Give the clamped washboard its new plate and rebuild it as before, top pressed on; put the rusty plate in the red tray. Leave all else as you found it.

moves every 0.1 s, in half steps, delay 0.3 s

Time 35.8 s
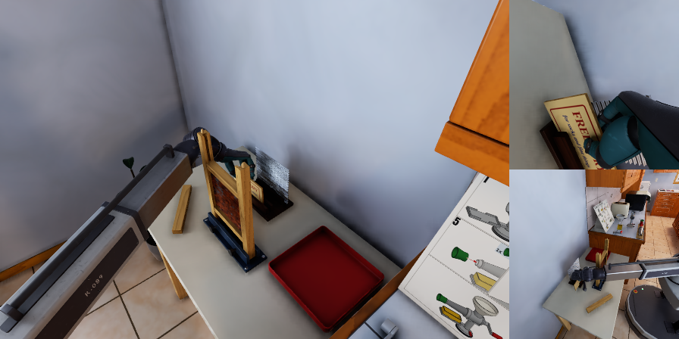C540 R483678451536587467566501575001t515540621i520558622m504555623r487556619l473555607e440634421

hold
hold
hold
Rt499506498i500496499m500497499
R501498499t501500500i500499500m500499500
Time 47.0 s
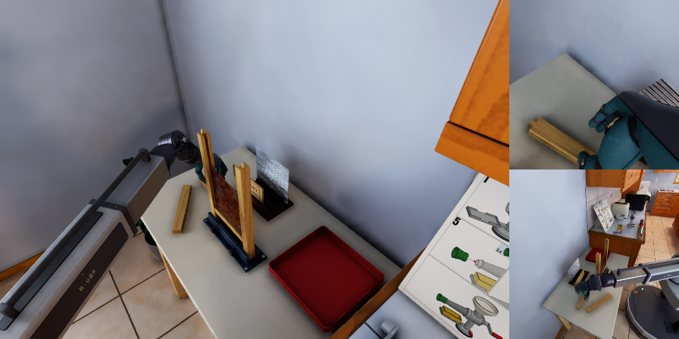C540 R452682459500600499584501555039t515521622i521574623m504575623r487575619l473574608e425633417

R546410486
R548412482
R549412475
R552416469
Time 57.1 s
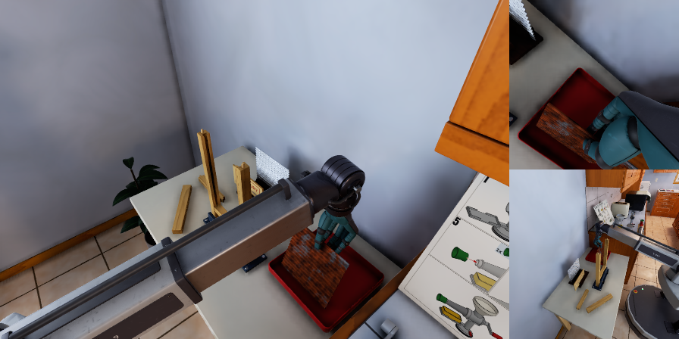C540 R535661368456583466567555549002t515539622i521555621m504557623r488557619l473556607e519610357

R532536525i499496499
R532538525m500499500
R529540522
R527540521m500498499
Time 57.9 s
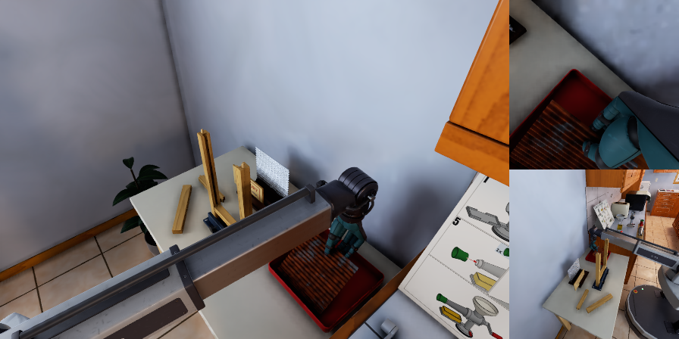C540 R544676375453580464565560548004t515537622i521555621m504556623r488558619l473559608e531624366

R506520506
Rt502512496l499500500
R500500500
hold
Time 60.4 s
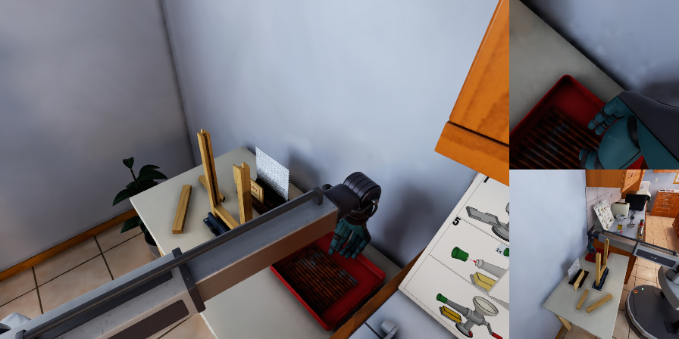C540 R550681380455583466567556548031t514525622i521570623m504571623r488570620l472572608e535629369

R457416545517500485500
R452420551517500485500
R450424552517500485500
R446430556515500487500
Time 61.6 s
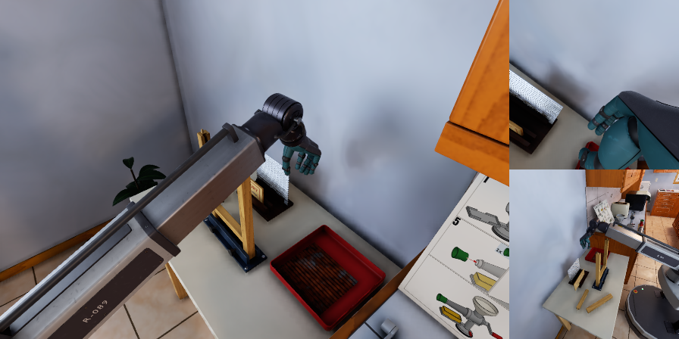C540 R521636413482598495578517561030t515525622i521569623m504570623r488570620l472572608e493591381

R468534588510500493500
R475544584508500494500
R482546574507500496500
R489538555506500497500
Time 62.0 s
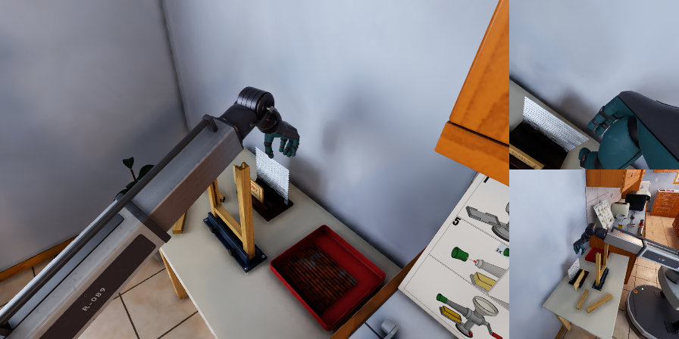C540 R509637436490599504579505562030t515525622i521569623m504570623r488570620l472572608e480594394

R495524534
R499512516
hold
hold
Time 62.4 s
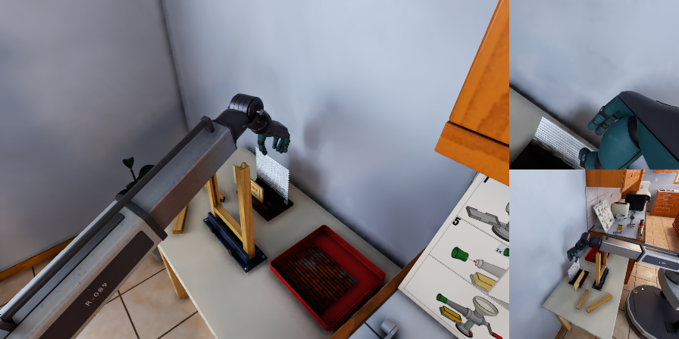C540 R505646451493599508579501562030t515525622i521569623m504570623r488570620l472572608e475602407

R501500499
R501502499t500502500i500496500m500498500r500498500l500502500
R503512503t500506500i500493500m500495500r500495500l500499500
R506526506501502499500i500493499m500495500r500495500
R504538504t500505500i500493499m500495500r500495500l500498500
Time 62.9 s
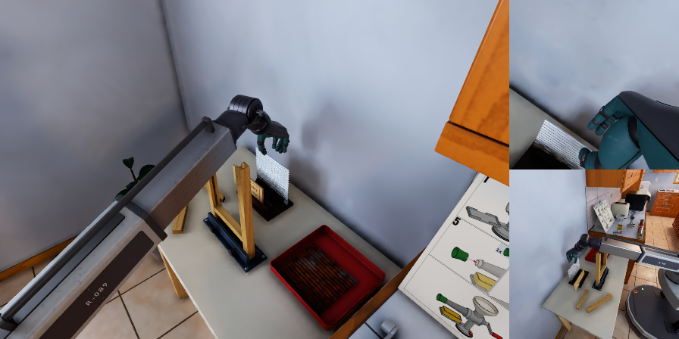C540 R505647452493599508579500562030t515525622i521569623m504570623r488570620l473572608e475604408

R501544501500502500500t500505500m500495500r500495500l500497500
R500538500t500505500m500495500r500495500
R501528499t500505500i500498500m500495500r500495500l500497500
R503514500t500504500i500496499m500495500r500495500
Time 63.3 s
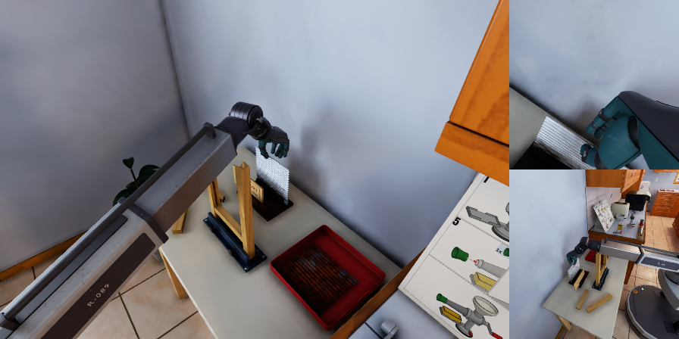C540 R506652453494599509579499561017t515531622i521561622m504565623r488565620l473571608e475609409

Rt500504500m500495500r500495500l500497500
Rt500505500i500496499m500495500r500495500l500496500
Rt499500500m500494500r500495500l500493500
Ri500501500m500499499r500499500l500493500
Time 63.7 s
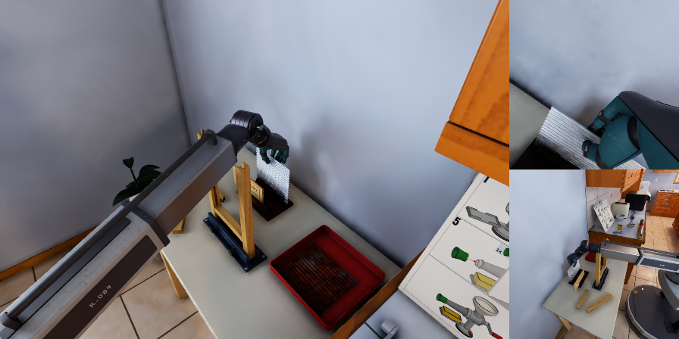C540 R506658453494599508580500560005t515537622i521557622m504557623r488558620l473567608e475614409

Rt500509497i501500500m500498499r500498499l500492499
Rt502517493i500497499m500498498r500498499l500492499
Rt502520492i500493498m501495498r500497499
Rt502518492m501494497r501496498
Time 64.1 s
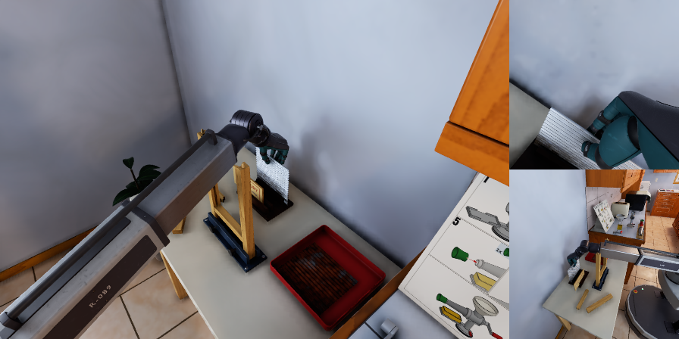C540 R506658453494599508580500561004t515536623i521555621m504555623r488555620l473560608e475614409

Rr501495498l501499500
Rl501499500
Rr500497499
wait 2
R501480499
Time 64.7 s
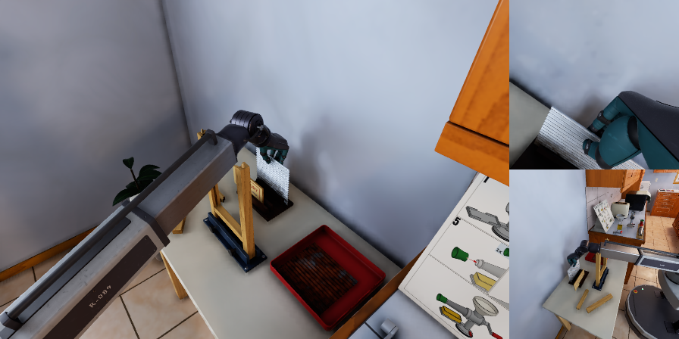C540 R506658453494599508579500561001t515538622i521554621m504555623r487555620l473555607e475614409

R501460499
R501444499
R498432496
R493418487
R487410476
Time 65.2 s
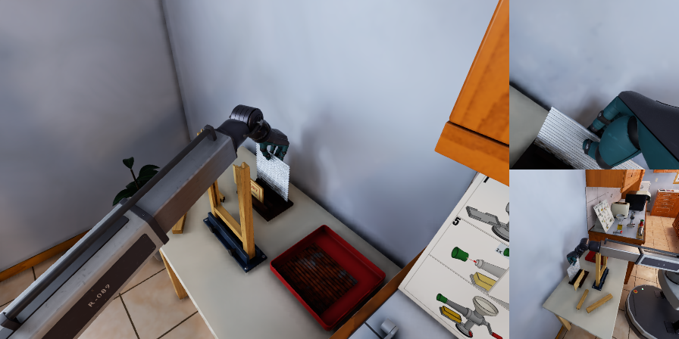C540 R506652453494599508579500561001t515538622i521554621m504555623r487555620l473555607e475610409

R481408465500498500500
R476408458
R475410454499498499500
R476410452499498499500
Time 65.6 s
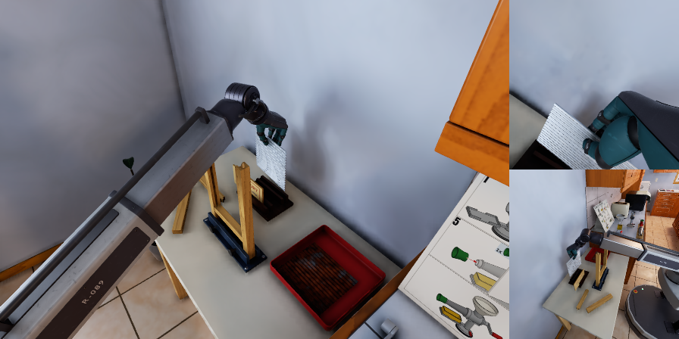C540 R504637450494599508580500561001t516539622i521555621m504554623r487553619l473554607e474596407

R478410454500496500500
R479408455499496499500
R482408458499496499500
R482408458499494499500
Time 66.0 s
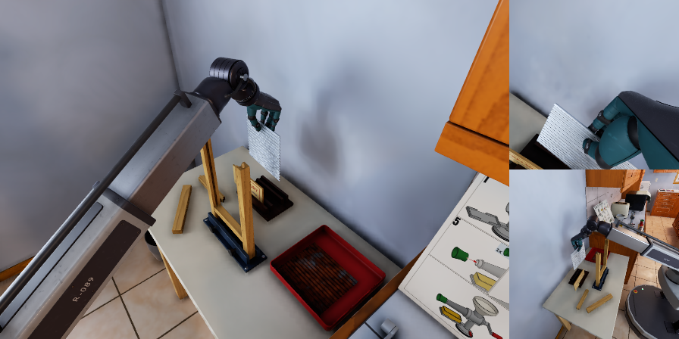C540 R498617440495600508579499562001t516539622i521555621m504554623r487553619l473554607e468579398

R481408457499494499500
R479408458499494499500
R476410455499494499500
R472414454497494497500t501516493i499493498l499500500
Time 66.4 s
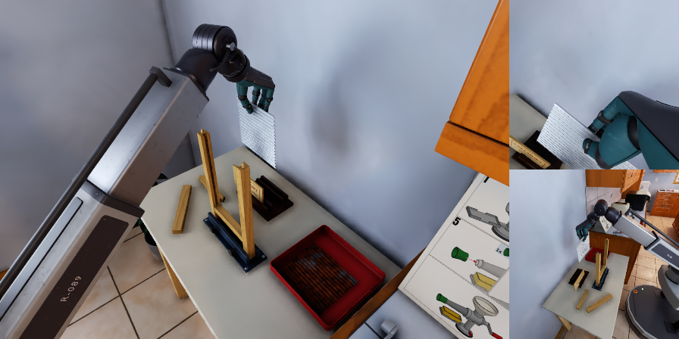C540 R494597430496600508576498565001t516539622i521555621m504554623r487553619l473554607e464562389

R463422449497494497500
R455430446499494499500
R448450445499494499500
R444470446499496499500
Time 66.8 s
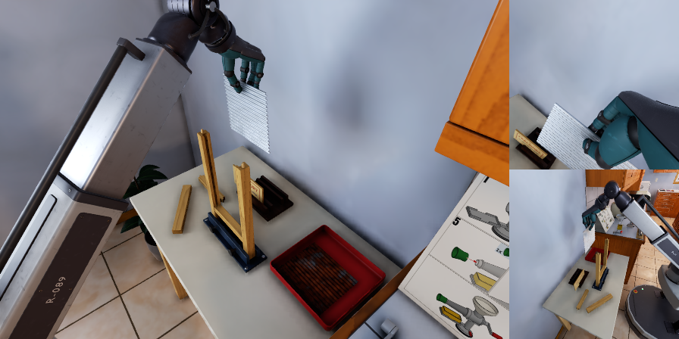C540 R487575419498600506573497568001t516539622i521555621m504554623r487553619l473554607e460545380

R454488459
R471498475500498500500
R487502488
hold
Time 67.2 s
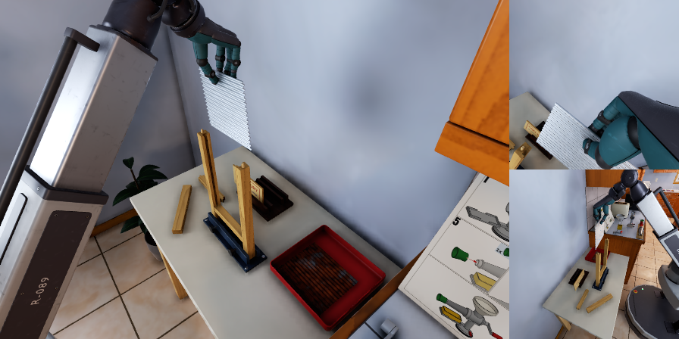C540 R476566408500600506571496571001t516539622i521555621m504554623r487553619l472554607e449536369

hold
hold
hold
hold
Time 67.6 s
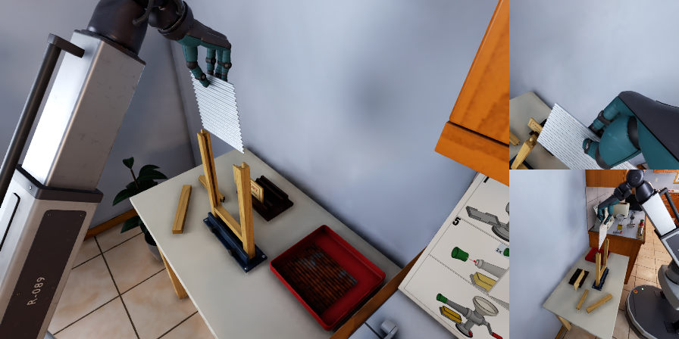C540 R472566404500600506570496571001t516539622i521555621m504554623r487553619l472554607e445536366

R504500501
hold
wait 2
R503502500
R503504500499502501500
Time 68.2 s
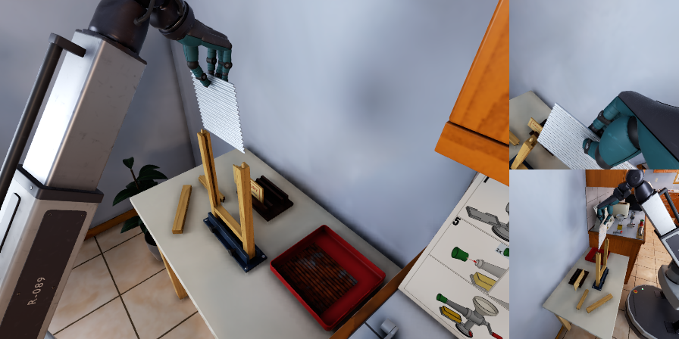C540 R472566404500600506570496571001t516539622i521555621m504554623r487553619l472554607e446536366

R503506500
R501508501499504501500
R501508501
R501506501499504501500
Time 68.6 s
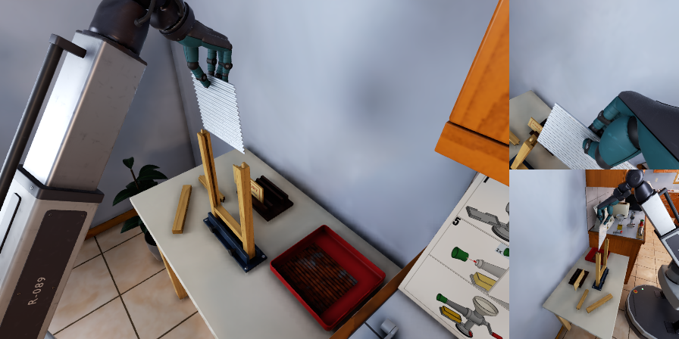C540 R472566404500600506570496571001t516539622i521555621m504554623r487553619l472554607e446536366

R503506500
R503508500499502501500
R503510500
R501510501500502500500
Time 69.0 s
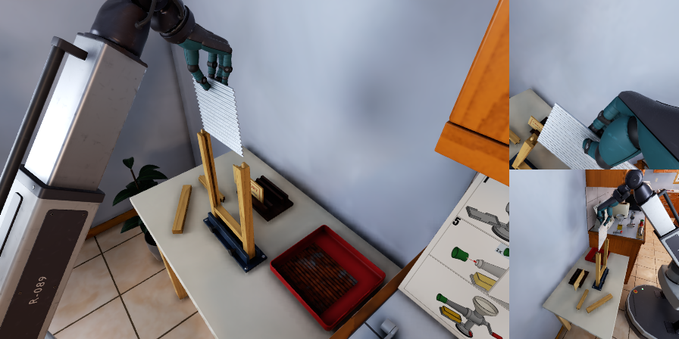C540 R472568404499600505572498569001t516539622i521555621m504554623r487553619l472554607e445537367

R501510501
R503510500
R501508501i499492497m500496498r501498499l500499500
R500508503
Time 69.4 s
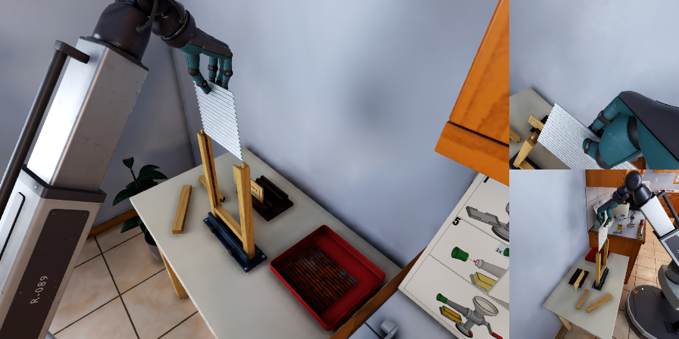C540 R472570404498600504573498568001t516539622i521555621m504554623r487553619l472554607e445539367

R499506504
R500506503501500501500t500515494i500491497r500499500l500499500
R503508500503500503500
R506508497503500503500
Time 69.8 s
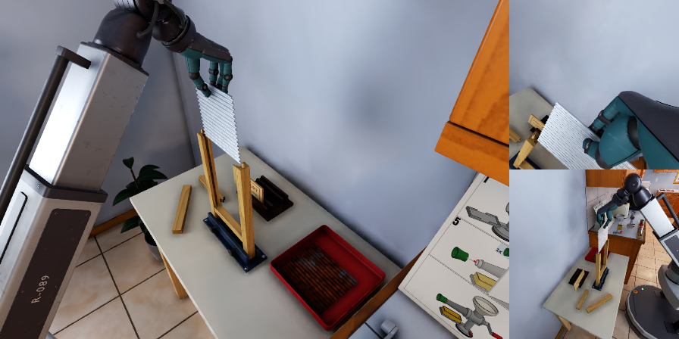C540 R472572405498600504574498568001t516539622i520556621m504554623r488553619l472553607e445541367

R507508496503500503500
R506508494
R504506496501500501500
hold
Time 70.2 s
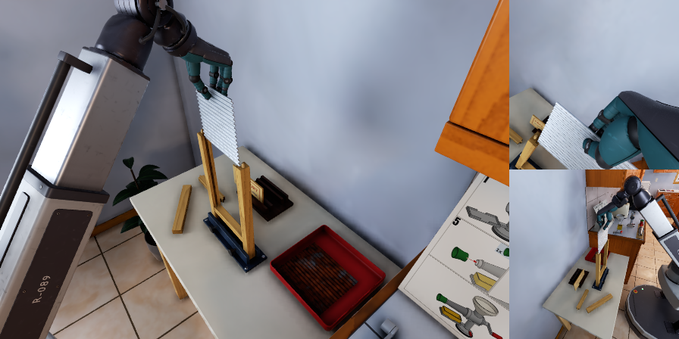C540 R472574405497600506574498568001t516539622i521556621m504554623r488553619l472552607e445543367

hold
R504488501
R504476501
R503470500
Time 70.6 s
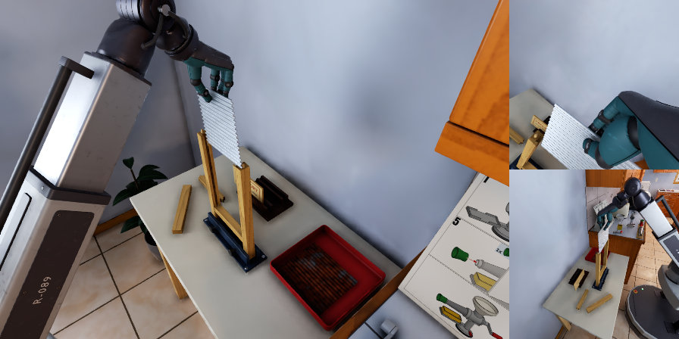C540 R472575404496600507574498568001t516539622i521556621m504554623r488553619l472552607e446544365

R503470500
R501474501504498501500
R501482501507496504500
R501492501507496504500
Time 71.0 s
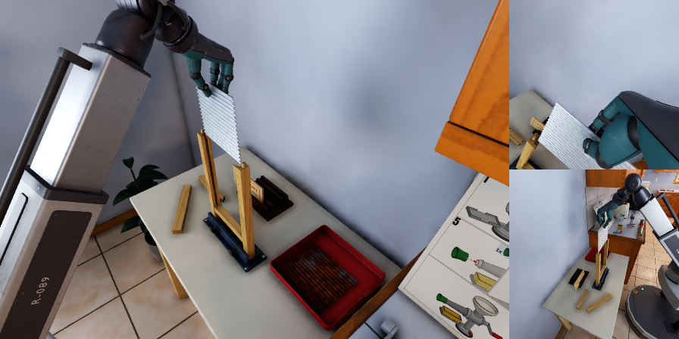C540 R472571404496600507574498568001t516539622i521556621m504554623r488553619l472552607e446540366

R501496501509498503500
hold
R503500500
hold
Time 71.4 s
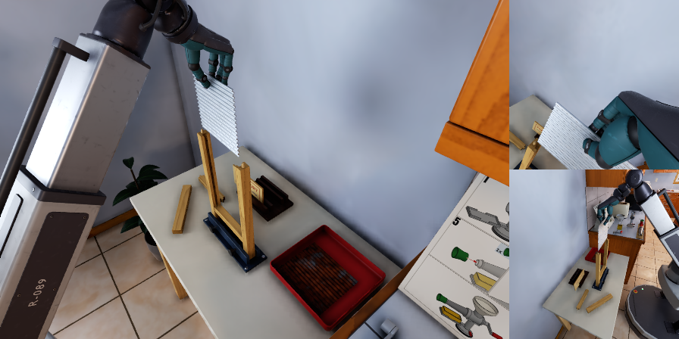C540 R472567405494599511572497569001t516539622i521556621m504554623r488553619l472552607e448537364

R503500500500498500500
hold
hold
hold
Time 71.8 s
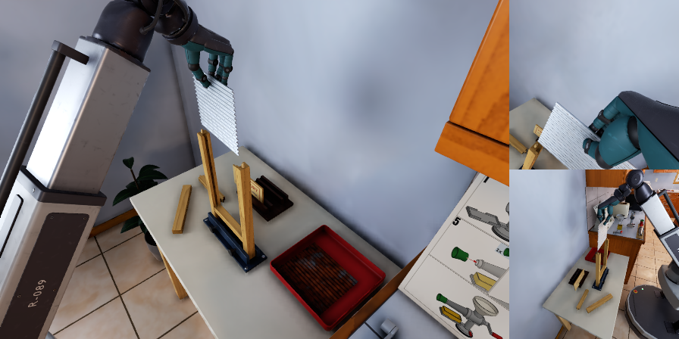C540 R472567405494599514572495569001t516539622i521556621m504554623r488553619l472552607e448538363

R501502501
R501504501499500499500
R503504500496500499500
R503502500496500499500
R503504500497500497500
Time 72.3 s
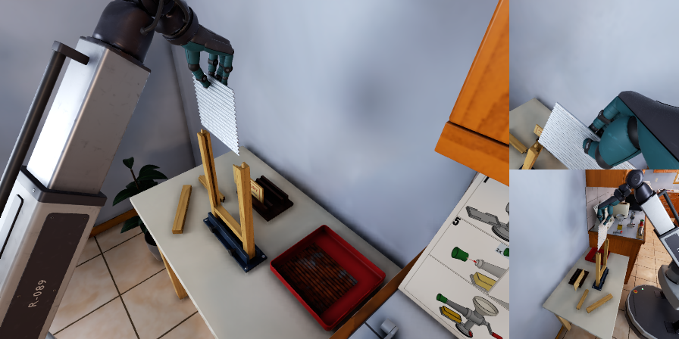C540 R472567405494599513571495570001t516539622i521556621m504554623r488553619l472552607e448538363

R503504500497500497500
R501504501
R501504501497500500500
R503504500496500499500
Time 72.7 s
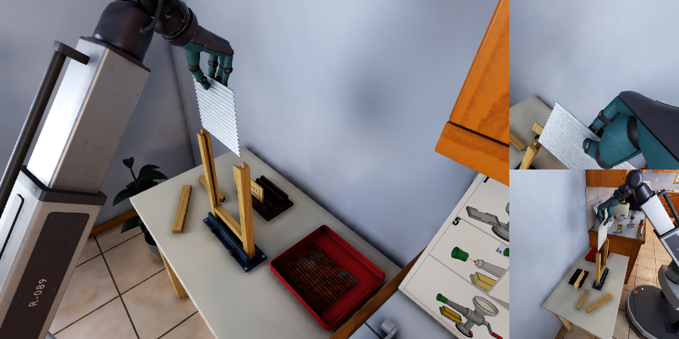C540 R472568405495599511571496570001t516539622i521556621m504554623r488553619l472552607e447538364

R503504500497500497500t500514495i500490497m500497499r500498499
R501504501497500497500
R501504501
R503508500497500500500
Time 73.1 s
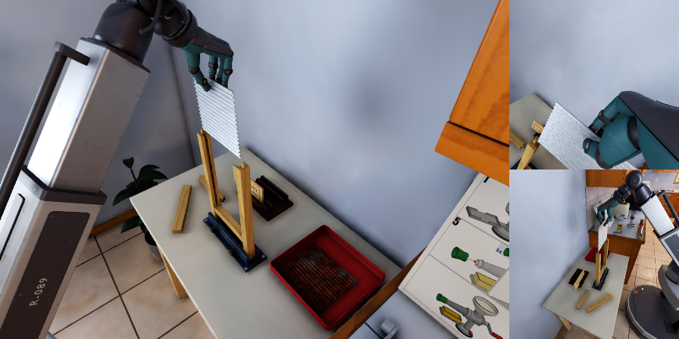C540 R472569405496600509571497570001t516539622i521556621m504554623r488553619l472552607e447539365

R503510500
R503510500t500516493i499493498
R503508500
R500508503
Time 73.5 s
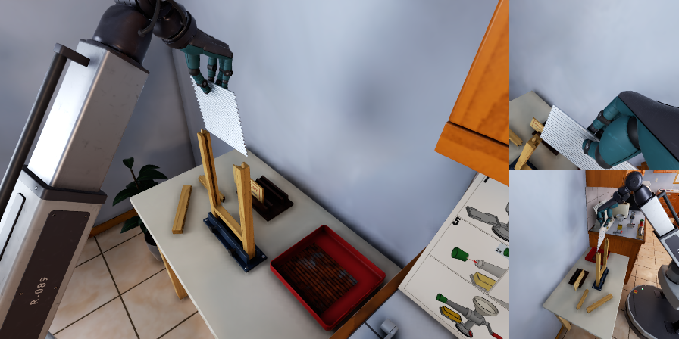C540 R472570405497600507571497570001t515538623i522554621m504554623r488553619l472552607e446539366

R499506504
R503500500
R503500503
hold
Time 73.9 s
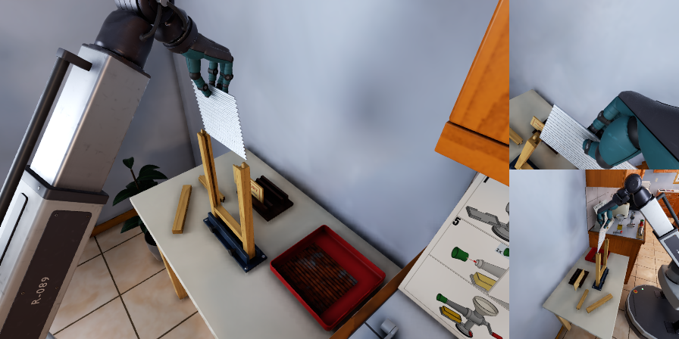C540 R472572405497600507571497570001t515538622i521554621m504554623r488553619l472552607e446541366

hold
hold
hold
R500488503
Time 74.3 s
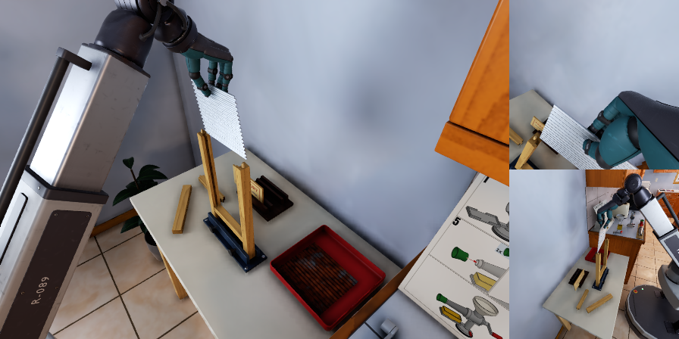C540 R472571405497600507571497570001t515538622i521554621m504554623r488553619l472552607e446541366

R500476503500502500500
R504478501496506502500
R506486503492508506500
R506490503492508506500
R504494501493508504500
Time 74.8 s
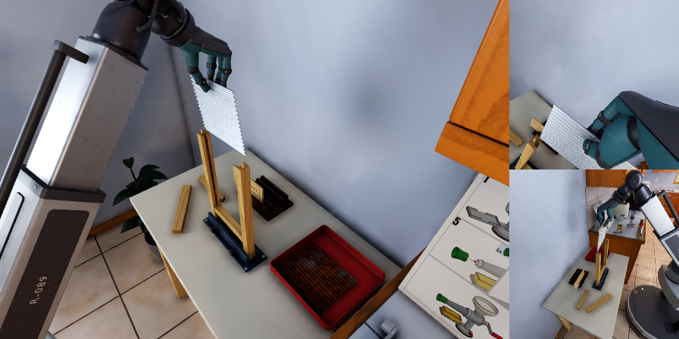C540 R471568405497600506572497569001t515538622i521554621m504554623r488553619l472552607e446538366

R504498501496504504500t502516493i499492497
hold
hold
hold
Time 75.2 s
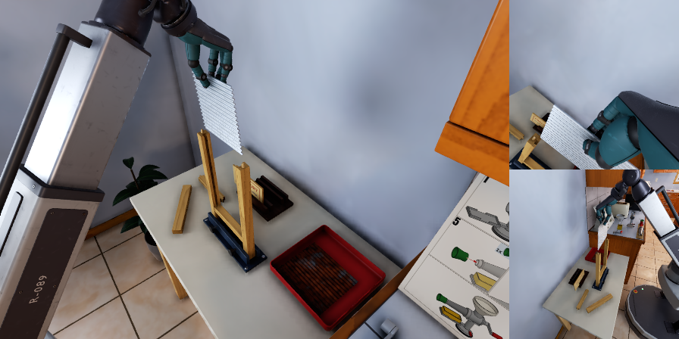C540 R472567405494600501576504565001t515538622i521554621m504554623r488553619l472552607e447534370

hold
R503502500
R501506499501498499500
R501508499501496499500
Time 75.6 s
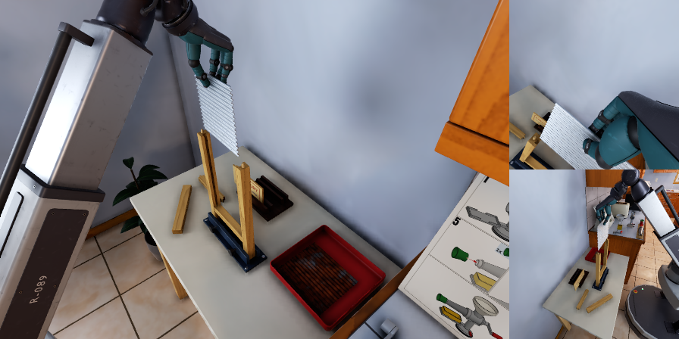C540 R472567405493600501576505565001t515539622i520555621m504554623r488553619l472552607e447534371

R501508499
R503510500500498500500t501514494r500499500
R503510500501496499500
R503508500
